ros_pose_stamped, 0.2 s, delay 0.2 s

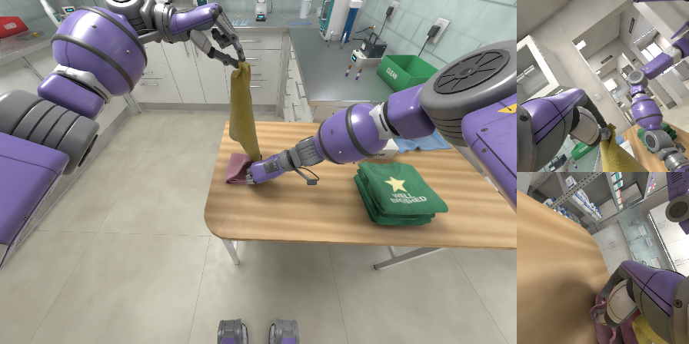R 512 11 818, 37 34 -86, -42 89 17, 15, tips 14 26 124, 15 68 125, 6 43 72, -10 41 64. L 594 47 1164, -6 -69 -72, 7 72 -69, 0, tips 18 -41 123, 16 -57 125, 6 -45 63, -11 -43 56. Base. Head 0 52. Camera 161 0 1309, 62 0 -78, 0 -100 0
right_pose: {position: {x: 0.5121, y: 0.0108, z: 0.8184}, orientation: {x: -0.191, y: 0.946, z: 0.135, w: 0.224}}
right_gripper: {position: 0.0146}
right_thumb: {thumb_x: 0.0137, thumb_y: 0.0258, thumb_z: 0.1237}
right_index: {index_x: 0.0147, index_y: 0.0676, index_z: 0.1249}
right_middle: {middle_x: 0.0064, middle_y: 0.0432, middle_z: 0.0721}
right_ring: {ring_x: -0.0102, ring_y: 0.0406, ring_z: 0.0642}
left_pose: {position: {x: 0.5941, y: 0.0468, z: 1.1640}, orientation: {x: -0.042, y: -0.926, z: 0.375, w: 0.015}}
left_gripper: {position: 0.0000}
left_thumb: {thumb_x: 0.0175, thumb_y: -0.0410, thumb_z: 0.1231}
left_index: {index_x: 0.0160, index_y: -0.0573, index_z: 0.1251}
left_middle: {middle_x: 0.0064, middle_y: -0.0453, middle_z: 0.0626}
left_ring: {ring_x: -0.0107, ring_y: -0.0428, ring_z: 0.0555}
base: {forward: 0.0000, left: 0.0000, turn_left: 0.000}
head: {pan: -0.002, tilt: 0.902}

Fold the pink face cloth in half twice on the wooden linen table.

right_pose: {position: {x: 0.5104, y: 0.0081, z: 0.8199}, orientation: {x: -0.253, y: 0.924, z: 0.209, w: 0.197}}
right_gripper: {position: 0.0147}
right_thumb: {thumb_x: 0.0149, thumb_y: 0.0257, thumb_z: 0.1238}
right_index: {index_x: 0.0144, index_y: 0.0671, index_z: 0.1249}
right_middle: {middle_x: 0.0064, middle_y: 0.0433, middle_z: 0.0728}
right_ring: {ring_x: -0.0102, ring_y: 0.0406, ring_z: 0.0641}
left_pose: {position: {x: 0.5943, y: 0.0469, z: 1.1639}, orientation: {x: -0.042, y: -0.926, z: 0.375, w: 0.015}}
left_thumb: {thumb_x: 0.0173, thumb_y: -0.0557, thumb_z: 0.1173}
left_index: {index_x: 0.0188, index_y: -0.0390, index_z: 0.1176}
left_middle: {middle_x: 0.0064, middle_y: -0.0446, middle_z: 0.0627}
left_ring: {ring_x: -0.0108, ring_y: -0.0429, ring_z: 0.0555}
base: {forward: 0.0000, left: -0.0001, turn_left: 0.000}
